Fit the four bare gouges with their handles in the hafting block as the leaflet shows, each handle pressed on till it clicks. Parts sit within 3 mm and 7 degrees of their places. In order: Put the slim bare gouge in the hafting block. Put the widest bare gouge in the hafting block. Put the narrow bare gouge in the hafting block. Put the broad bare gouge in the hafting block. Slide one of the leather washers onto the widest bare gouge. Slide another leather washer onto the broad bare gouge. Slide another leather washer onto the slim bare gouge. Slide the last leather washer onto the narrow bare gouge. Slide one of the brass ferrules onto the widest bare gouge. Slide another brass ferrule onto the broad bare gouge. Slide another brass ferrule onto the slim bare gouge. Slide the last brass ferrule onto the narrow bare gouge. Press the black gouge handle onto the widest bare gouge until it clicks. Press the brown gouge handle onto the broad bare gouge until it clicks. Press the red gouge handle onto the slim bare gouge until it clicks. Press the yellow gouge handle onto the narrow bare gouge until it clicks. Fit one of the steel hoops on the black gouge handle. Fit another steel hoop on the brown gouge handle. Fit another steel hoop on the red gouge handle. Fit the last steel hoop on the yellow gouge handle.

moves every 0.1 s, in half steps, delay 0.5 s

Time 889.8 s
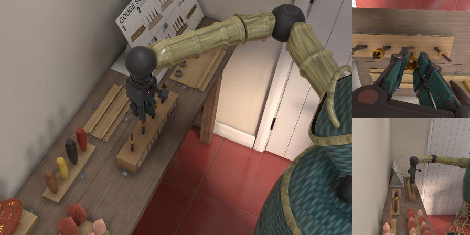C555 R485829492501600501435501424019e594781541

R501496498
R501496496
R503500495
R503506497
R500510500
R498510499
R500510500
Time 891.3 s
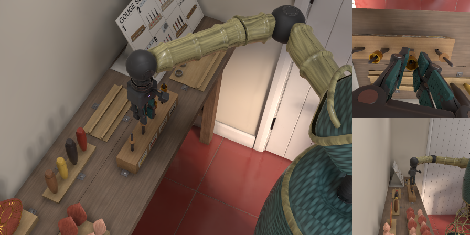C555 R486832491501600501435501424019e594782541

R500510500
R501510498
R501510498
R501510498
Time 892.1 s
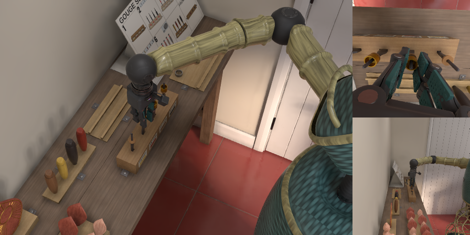C555 R485837491501600501435501424019e594784541

hold
hold
R501500498
hold
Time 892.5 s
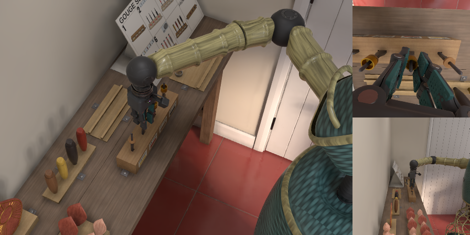C555 R486839491501600501435501424019e594785541

hold
R500500500500500500511
hold
hold
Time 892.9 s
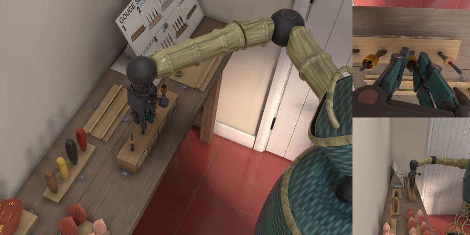C555 R485839491501600501435501424019e594785541

hold
R499494498
R499476498
R503454505
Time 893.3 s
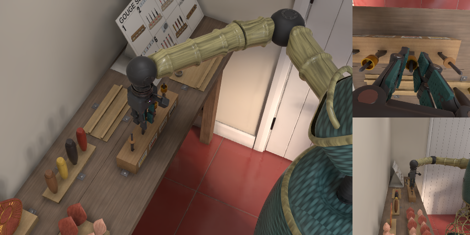C555 R486839491501600501435501424027e594785541

R511434522
R522428541
R534444565e552480516
R544468584
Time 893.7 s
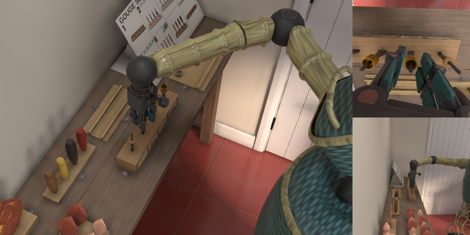C555 R485838491501600501435501424030e594785541

R548490591
R548502591
R546514591e571512513
R547526589e570520510
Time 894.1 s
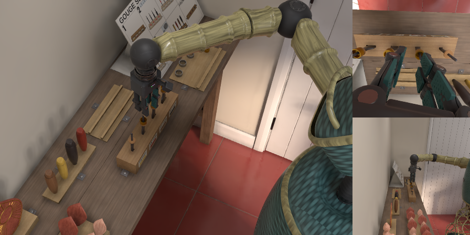C555 R489824498500600501435501424030e598777543

R547534589e566518507
R545536588
R544538584
R546540585
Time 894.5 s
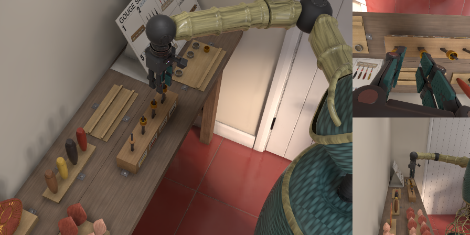C555 R500822518500600501435501424030e614776546

R545538587e551514501
R545538587e546520500
R545538587e542516499
R545536587e538512498
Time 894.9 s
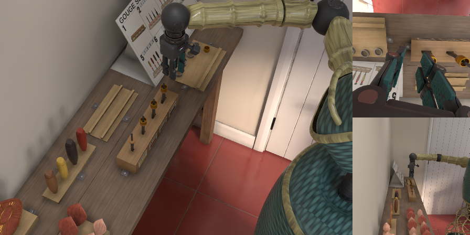C555 R510830537501600500435501424030e628779548

R546540585
R545540587
R544540584
R543538586
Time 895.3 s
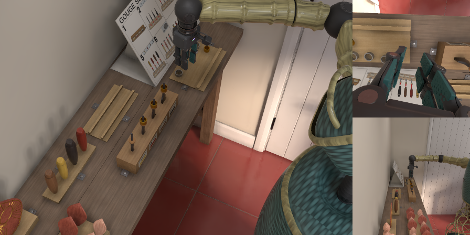C555 R521838557501600500435501424030e639783548

R544536584e519514497
R542534577e513520497
R533528563e509510498
R522518543e504504499
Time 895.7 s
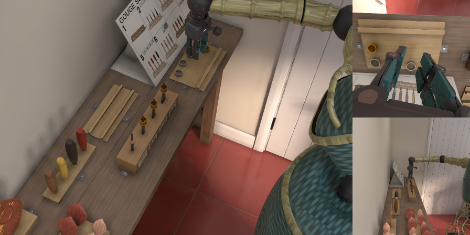C555 R531847576501600500435501424030e647785547

R509506519
hold
hold
hold
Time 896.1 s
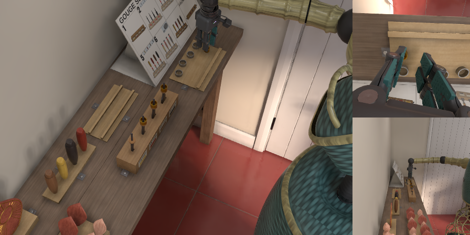C555 R541855594501600500435500424030e651788547

R495512497499500502500
R493526494
R493530494
R495528495
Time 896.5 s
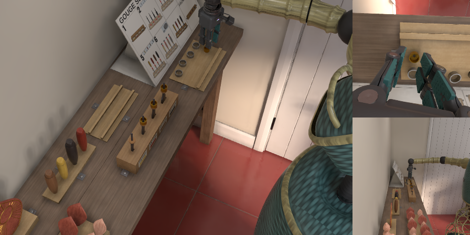C555 R543857598501600500435501424030e651789547

R497524495
R499520498
R501510498
hold
